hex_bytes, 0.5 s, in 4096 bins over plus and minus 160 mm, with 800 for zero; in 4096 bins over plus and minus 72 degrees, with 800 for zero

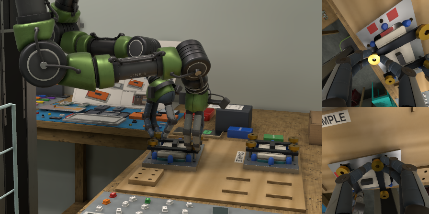R 98 351 1287, 0 100 1, -29 1 -96, 18, tips 0 -15 144, 12 20 146, -12 19 146. L 6 350 1385, 1 100 0, 68 0 -73, 18, tips 0 17 144, 12 -16 146, -12 -18 147. Base. Camera 411, 1 20 98, 100 -3 0

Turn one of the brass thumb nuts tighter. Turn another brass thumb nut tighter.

8067FF8027FD805915FA68008008008008008008008008007EE7FB8048047FEAA1FC68008008008008187F880081E7F8800800800
